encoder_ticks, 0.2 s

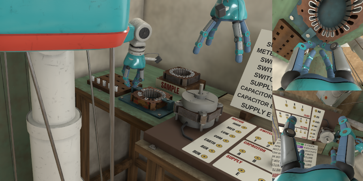R joints 82 22 -80 88 84 -82 -8, 419 -6 322, 0 0 -100, 0 100 0, 126, tips 0 -73 123, 72 0 123, 0 72 123, -72 0 123. L joints -3 4 11 97 -2 -97 114, 306 395 73, -5 11 -99, 58 -80 -12, 18, tips 0 16 123, 16 0 123, 0 -16 123, -16 0 123. Torso joints 681. Base. Camera -24 -689 534, 28 87 -40, 96 -28 6
2981,2294,1141,3048,3005,1112,1960,126,0,-73,123,72,0,123,0,72,123,-72,0,123,2017,2099,2172,3151,2023,944,3343,18,0,16,123,16,0,123,0,-16,123,-16,0,123,681,0,0,2048

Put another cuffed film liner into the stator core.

2981,2294,1141,3048,3004,1112,1959,126,0,-73,123,72,0,123,0,72,123,-72,0,123,1975,2150,2170,3160,2041,953,3295,19,0,16,123,16,0,123,0,-17,123,-16,0,123,681,0,0,2048
